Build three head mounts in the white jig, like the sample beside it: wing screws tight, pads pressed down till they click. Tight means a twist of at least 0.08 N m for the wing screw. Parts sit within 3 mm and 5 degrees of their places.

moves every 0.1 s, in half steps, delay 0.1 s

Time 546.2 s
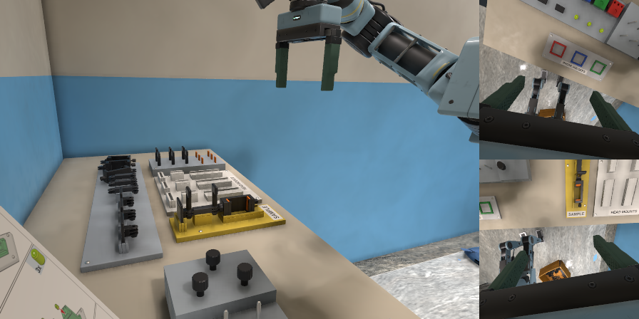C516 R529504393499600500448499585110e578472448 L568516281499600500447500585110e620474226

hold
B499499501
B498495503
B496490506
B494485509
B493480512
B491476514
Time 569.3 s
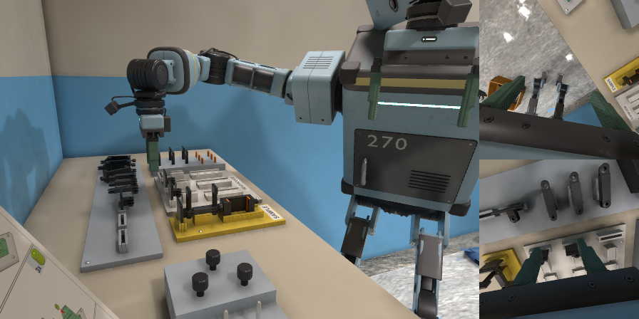C516 R446554425498600501464499593059e479491494 L569516365500600500413500549110e640474342

R459506408
R467518428
R479520456499500501500
R490514484
R497506500
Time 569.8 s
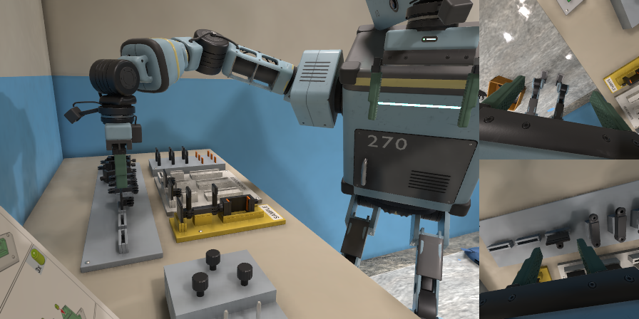C516 R437556402497600500463499593059e478485467 L569516365500600500413500549110e641474342

R500502503
hold
hold
hold
R499506501
R497516500
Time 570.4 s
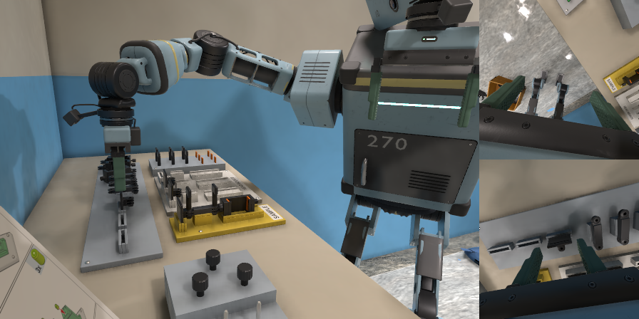C516 R437557402497600499463500593059e478485467 L569516365500600500413500549110e641474342

R497528500501500501500
R500536500
R501528501
R500518500
R500508500
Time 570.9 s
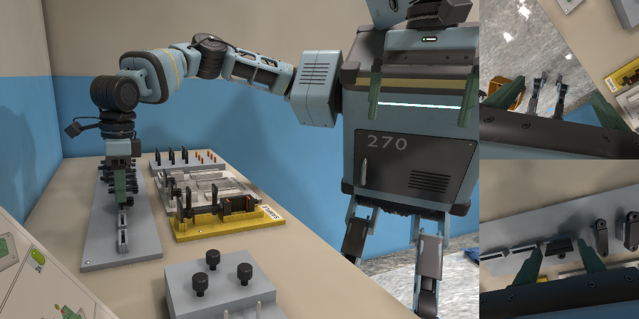C516 R437564402496600500463499593059e478488466 L569516365500600500413500549110e641474342

hold
R500500500500500500460
R500500500500500500460
R500500500500500500460
R500500500500500500460
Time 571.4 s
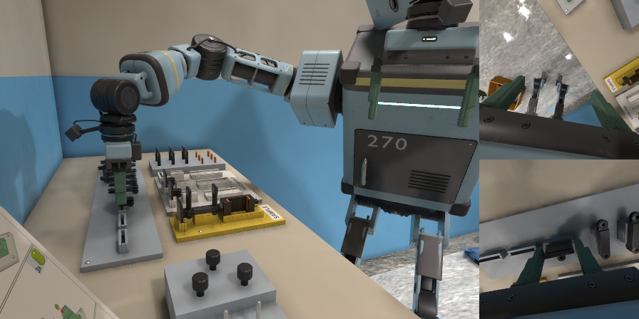C516 R437565402496600500463499593046e478488466 L569516365499600500413500549110e641474342

R500500500500500500490
R500500500500500500490
R500500500500500500490
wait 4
R500490500
R500480500
R500466500
R500456503
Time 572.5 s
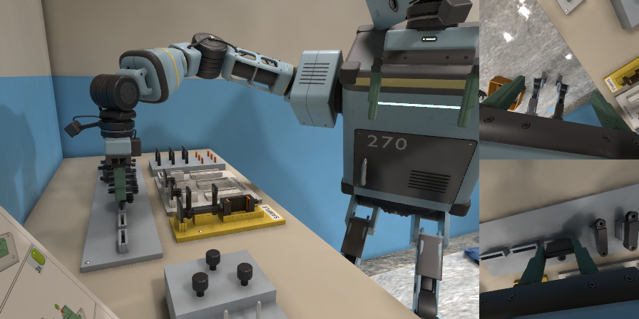C516 R437562402496600500463499593045e478487466 L569516365500600500413500549110e641474342

R503458520
R506466542
R510474569
R514480590500500497500
R514486599
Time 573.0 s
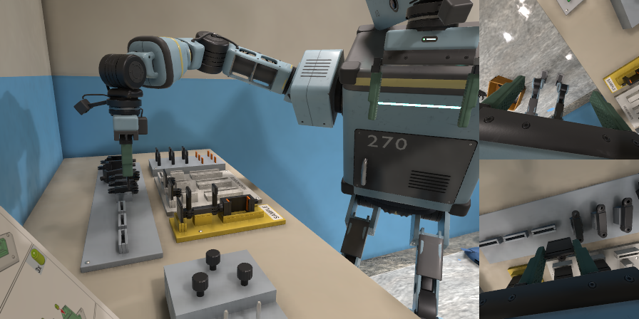C516 R438552414496600500463499593045e478484478 L569516365499600500413500549110e641474342

R516492600
R514498599
R514504596
R514512590503500497500e519644566
R513518589e527640544
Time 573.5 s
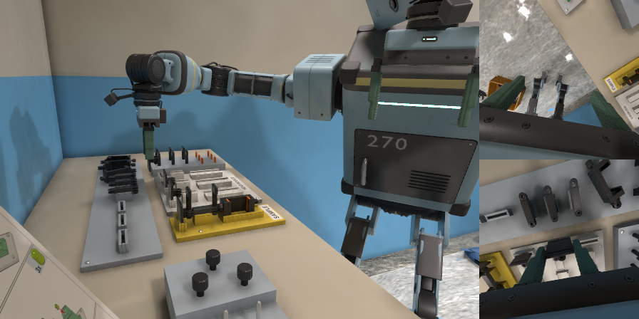C516 R442551441497600499463500593045e481504507 L569516365499600500413500549110e641474342

R509526582e531606534
R507536564e531562534
R506532540e521522527
R501520516e509500514
hold
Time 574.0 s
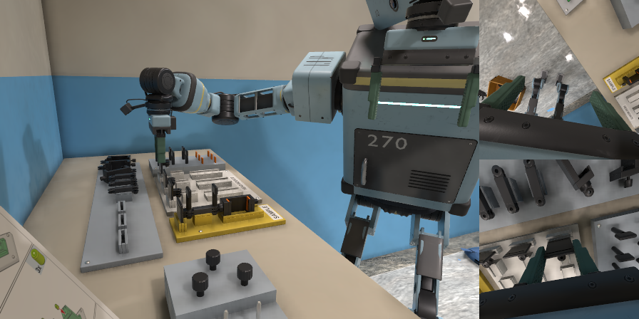C516 R445558457498600500463499593045e488529516 L569516365499600500413500549110e641474342

hold
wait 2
R500502500
R500504500
R500508500
R500510500
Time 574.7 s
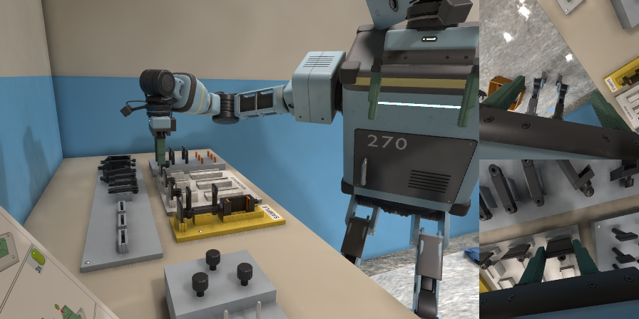C516 R444559457498600500463499593045e489528517 L569516365500600500413500549110e641474342

R500510500
R500512500
R500512500
R500512500
R500510500
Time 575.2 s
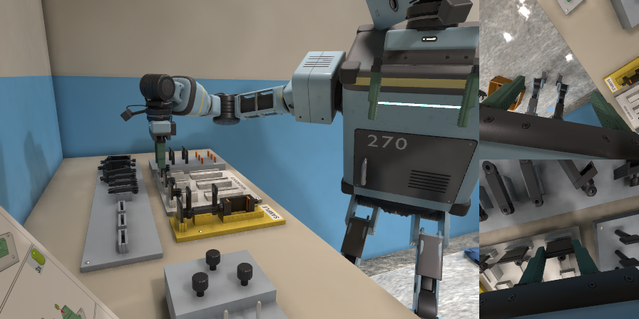C516 R444562457499600500463499593045e489529517 L569516365500600500413500549110e641474342

R500510500
R500510500
R500506500
R500502500
hold
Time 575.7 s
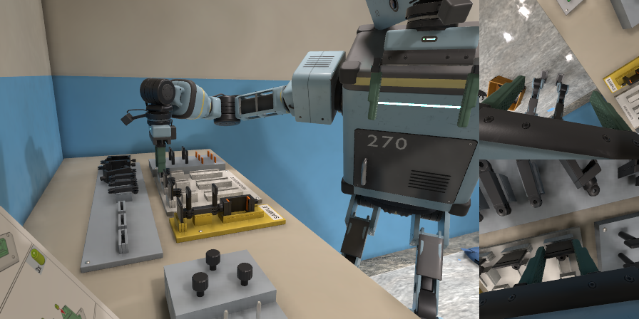C516 R444565457498600500463499593045e490530518 L569516365500600500413500549110e641474342

hold
R500500500501502499511
hold
R500500500500500500500
hold
R500498500
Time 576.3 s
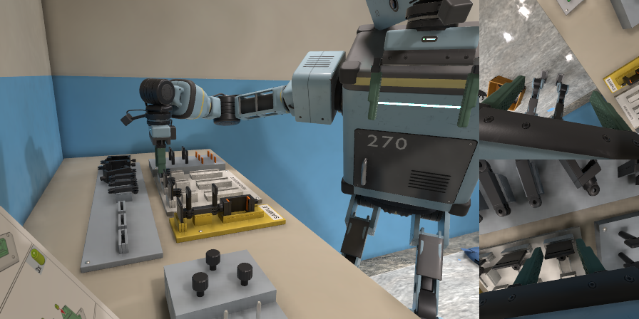C516 R444565457499600501464499593056e489530518 L569516365500600500413500549110e641474342

R500490500
R500478500
R500466500
R497464494500500500470
R493470479
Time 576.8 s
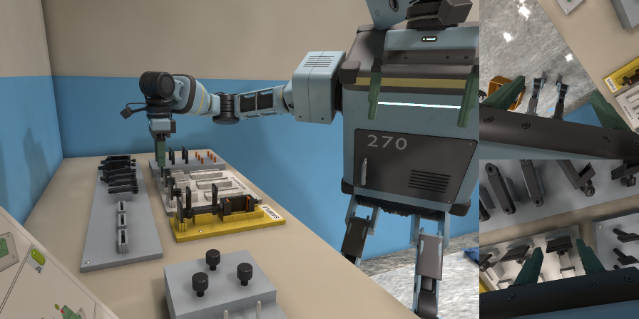C516 R444559457499600501464499593056e489529517 L569516365500600500413500549110e641474342

R484480459
R477488435
R472496421
R470502417
R469508418e477400415
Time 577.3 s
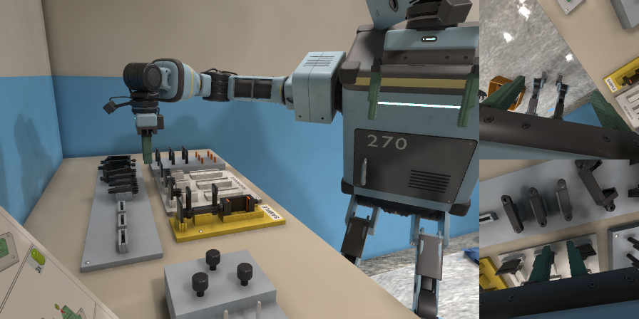C516 R439556442499600501464498593026e482509508 L569516365500600500413500549110e641474342

R467512417497498500500e483430407
R472520424e486460410
R479524439
R486526460499500501500
R493518482
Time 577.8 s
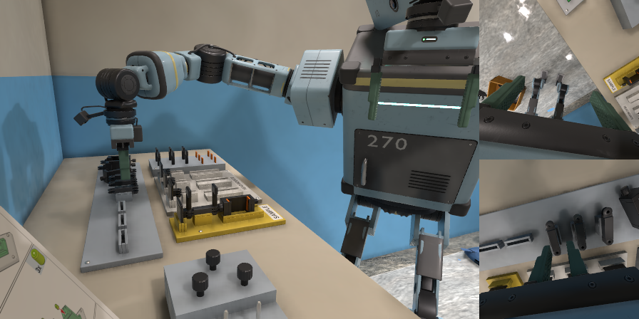C516 R431561421499600500463499593026e477491482 L569516365500600500413500549110e641474342

R499510496
R501504501
hold
hold
R499508499
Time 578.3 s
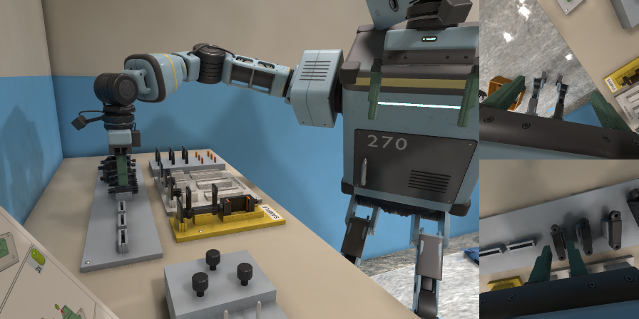C516 R431562421498600500463499593026e477492482 L569516365499600500413500549110e641474342

R499516499
R500520497
R501520499
R500514500
R499508501
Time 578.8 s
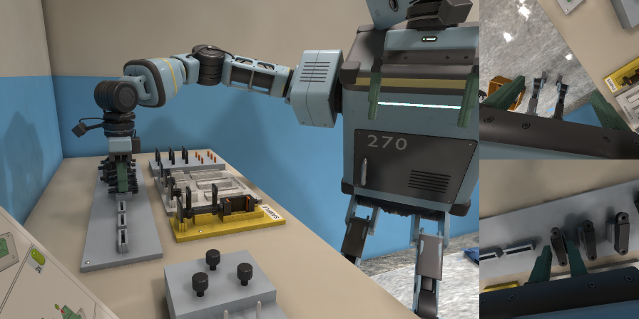C516 R431567420499600500463499593026e476493481 L569516365500600500413500549110e641474342

R500504500
hold
hold
R500500500500500500474
hold
hold
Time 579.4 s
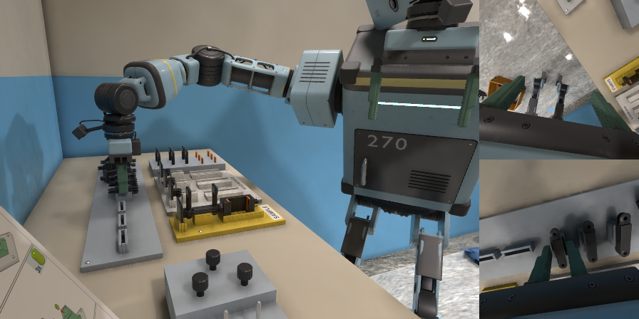C516 R431567420498600500463499593024e476493481 L569516365500600500413500549110e641474342

hold
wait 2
R500484500
R503468500
R516454499
R533448501
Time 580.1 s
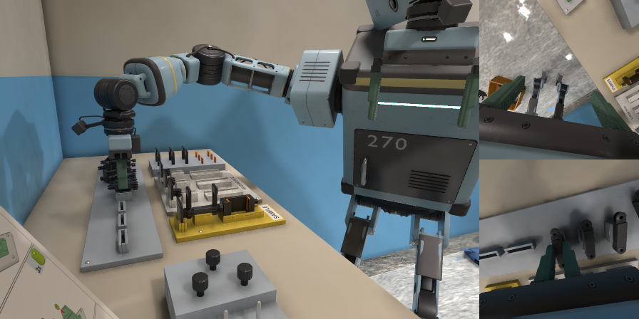C516 R431564420498600500463500593014e476492482 L569516365500600500413500549110e641474342

R564454504
R591468505
R603482507
R606496507
R606510507
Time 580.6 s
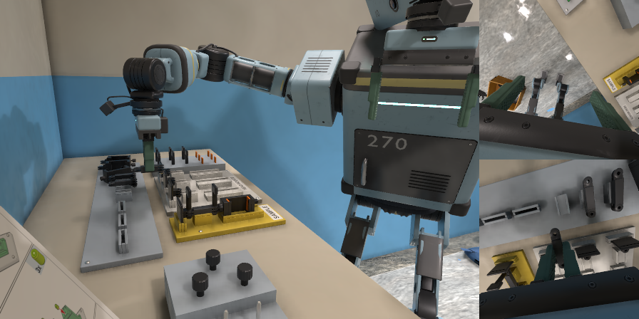C516 R450554422498600500463499593014e479491494 L569516365500600500413500549110e641474342

R603522507
R585534505
R561542504
R531536503
R510524501
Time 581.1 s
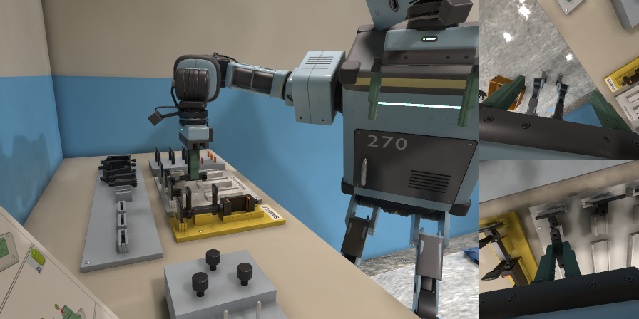C516 R475562423498600501463499593014e479497500 L569516365500600500413500549110e641474342

R500514500
R500510500
R500506500
hold
hold
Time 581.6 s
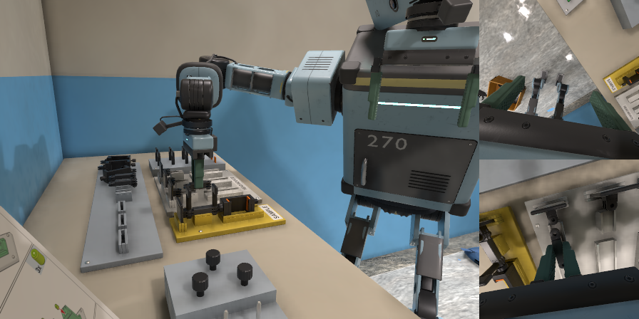C516 R475565423498600500463499593014e479498499 L569516365500600500413500549110e641474342

hold
R499504501
R497508503
R496512501
R497512500
R499508499
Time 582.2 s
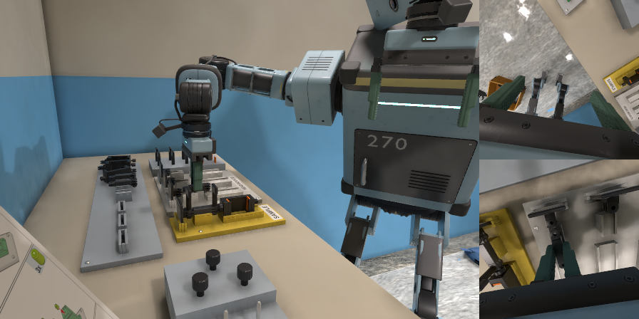C516 R475567423498600500463499593014e479498499 L569516365500600500413500549110e641474342

R499504499
R494502497
R492502497
R490500496
R489500497
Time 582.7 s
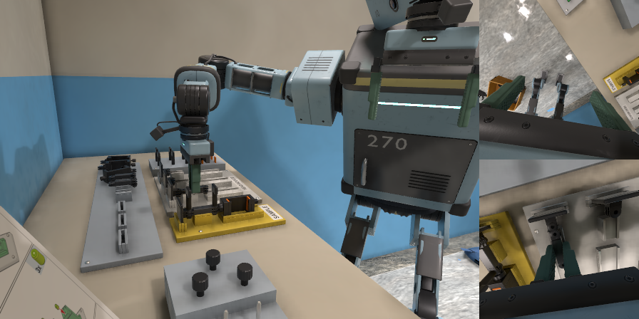C516 R473568423498600500463499593014e479497498 L569516365499600500413500549110e641474342

R489500497
R490500496
R490500496
hold
hold
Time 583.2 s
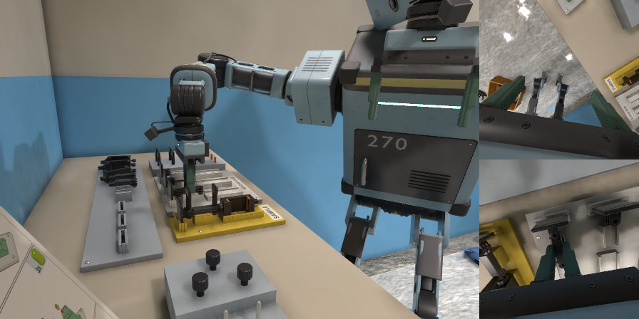C516 R471568422498600500463499593014e479496497 L569516365500600500413500549110e641474342

hold
R500500500500500500510
hold
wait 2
R500498500
R500490500
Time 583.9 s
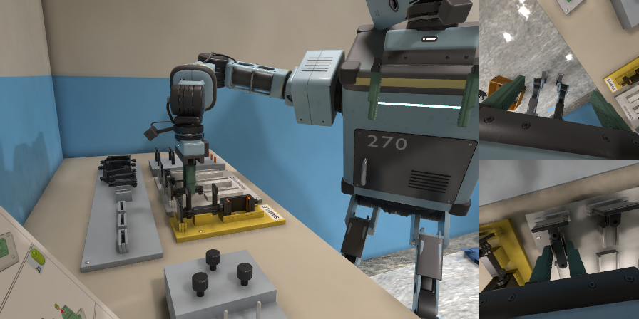C516 R471568422498600500463499593024e479496497 L569516365500600500413500549110e641474342

R500482500
R500472500500500500503
R493464501
R475460506
R451464510
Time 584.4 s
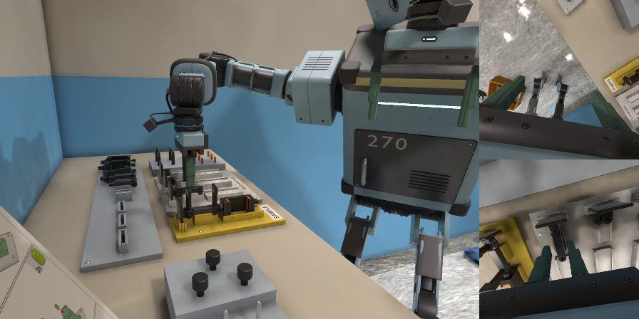C516 R469560422498600500463499593027e479495499 L569516365499600500413500549110e641474342

R424476517e500508506
R405488521e499510501
R400498524e499498493
R398504523
R398510523
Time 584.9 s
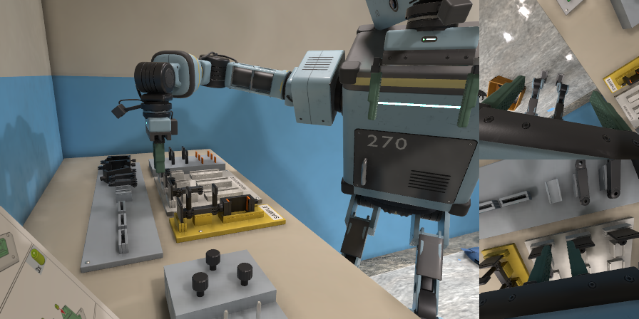C516 R449556427499600500463500593027e479496498 L569516365500600500413500549110e641474342

R407518523
R425526519
R449528511
R477520506
R496510501
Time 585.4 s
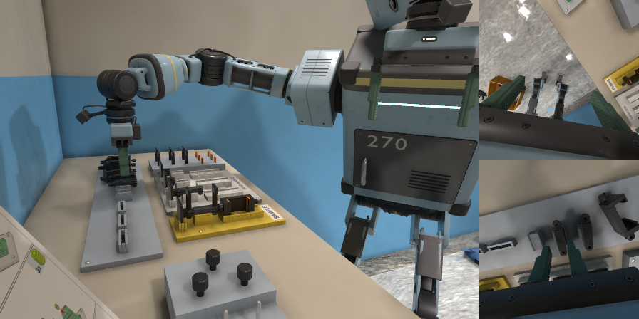C516 R427561432499600500463500593027e477494490 L569516365500600500413500549110e641474342

hold
hold
hold
R499508499
R499516499
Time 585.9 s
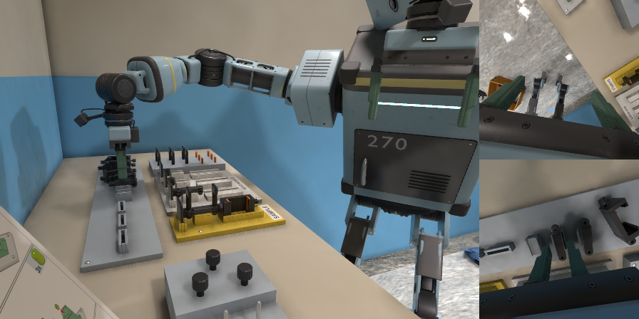C516 R427562432498600500463499593027e477494490 L569516365500600500413500549110e641474342

R501520499
R501520499
R500516500
R500510500
hold
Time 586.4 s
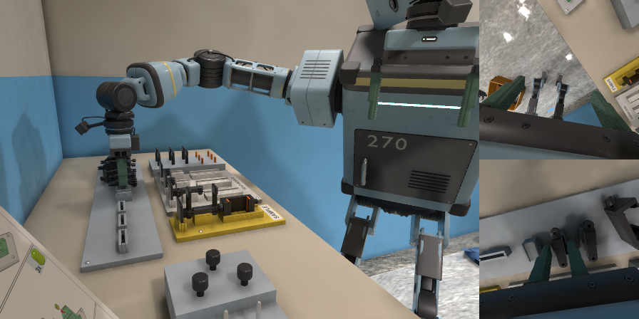C516 R427567432499600500463499593027e477495489 L569516365500600500413500549110e641474342

R500500500
R500500500500500500473
hold
hold
hold
hold
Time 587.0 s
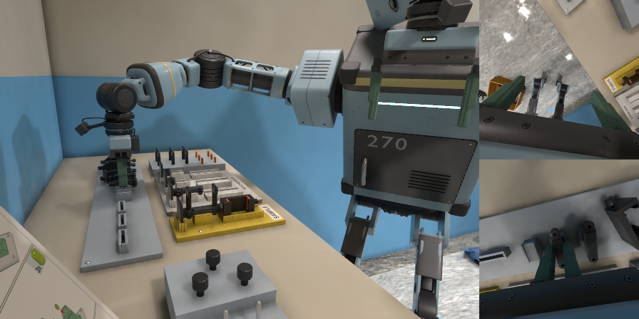C516 R427567432498600500463499593014e477495489 L569516365500600500413500549110e641474342

hold
R500486500
R501470499
R514456503
R531450508
R558456515
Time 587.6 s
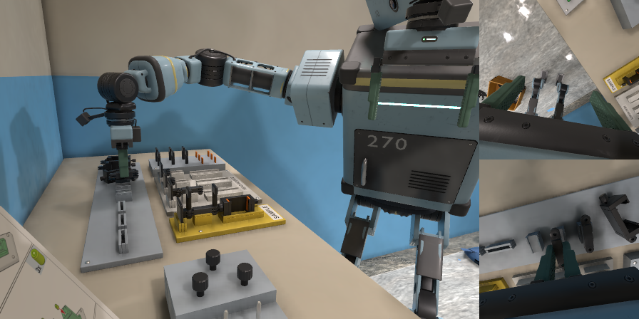C516 R429560432498600500463499593014e477494491 L569516365500600500413500549110e641474342

R582468522
R595482527
R599496528
R599510528e521602547
R595520527e526592537
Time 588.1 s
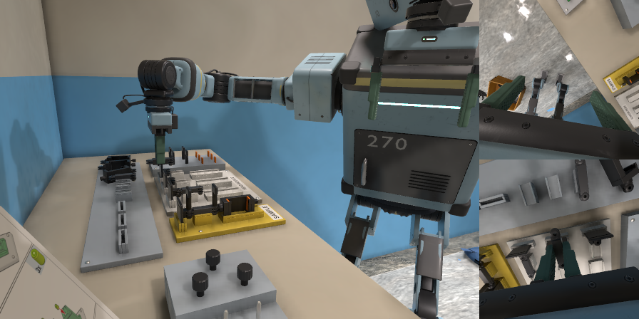C516 R452554439498600500463499593014e482510509 L569516365500600500413500549110e641474342

R578532524
R557540517
R531538508
R510526501
R501516501
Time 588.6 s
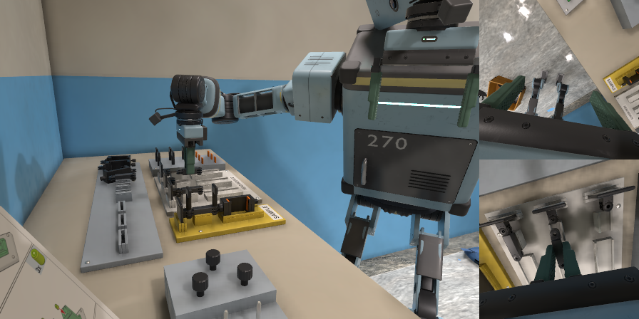C516 R467563443498600500463499593014e488528515 L569516365500600500413500549110e641474342

R500510500
R500504500
hold
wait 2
R500504500
R500510500499500499500
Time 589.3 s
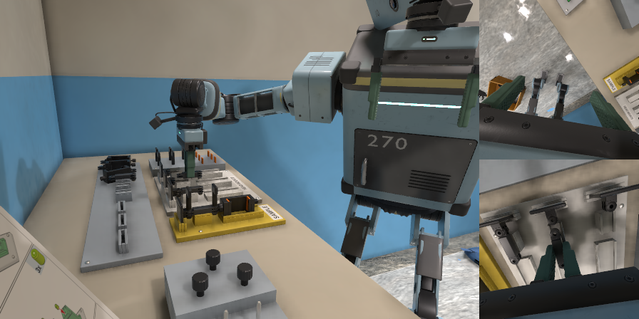C516 R467565443498600501463499593014e488529516 L569516365500600500413500549110e641474342

R497512500
R497512500
R497508500
R496504499
R494502497
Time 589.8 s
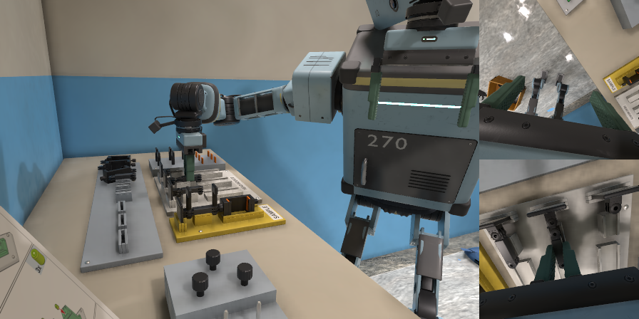C516 R467568443499600500463500593014e488530516 L569516365500600500413500549110e641474342

R492500497
R490500496
R489500494
R489500497
R490500496
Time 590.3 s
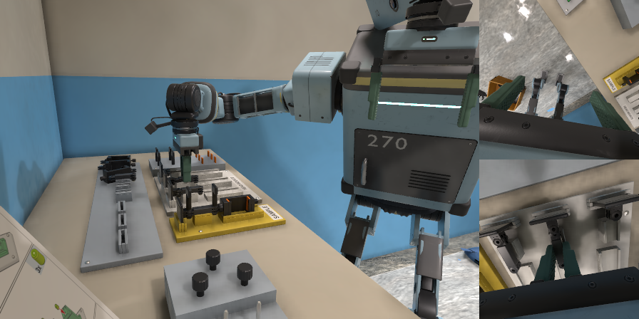C516 R465568442499600500463500593014e487528515 L569516365500600500413500549110e641474342

R493500496
hold
hold
hold
R500500500500500500510
hold
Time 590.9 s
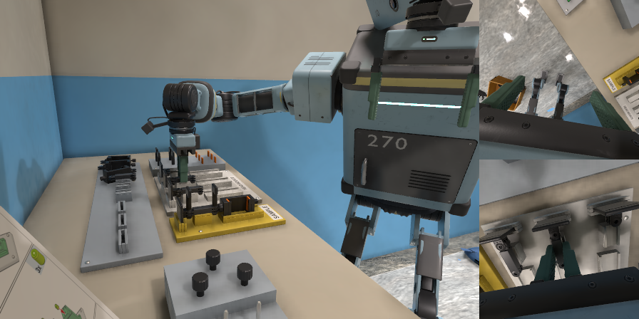C516 R463568442499600500463500593014e487527515 L569516365500600500413500549110e641474342

hold
hold
R500496500
R500488500
R500478500
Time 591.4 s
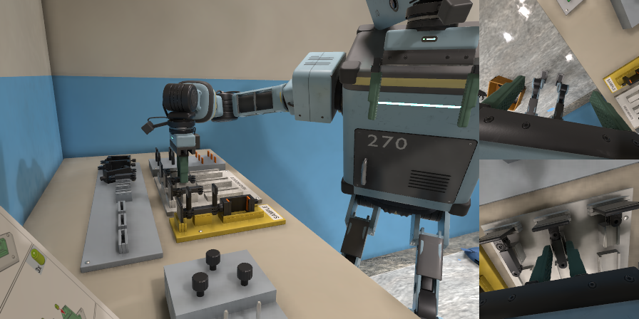C516 R463568442499600500463500593024e487527514 L569516365500600500413500549110e641474342

R500468500500500500503
R490464501
R473462501
R449468503
R424480503
